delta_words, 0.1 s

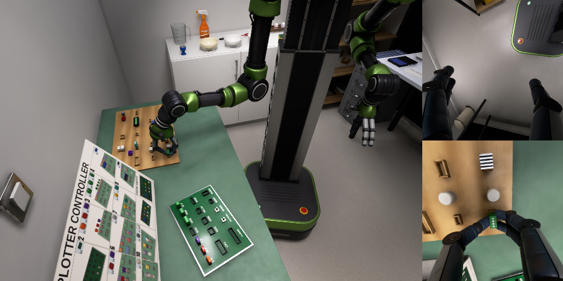R -211 710 689, 4 100 1, 97 -4 22, 5, tips 0 -11 144, 12 11 147, -12 11 146. L 589 701 736, -5 93 -36, 12 37 92, 126, tips 0 75 145, 12 -74 147, -12 -74 147. Base. Camera 1594, -3 69 72, 100 4 0

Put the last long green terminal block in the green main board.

R right 0 close 5t500531480i500472484m500473485 L right 0
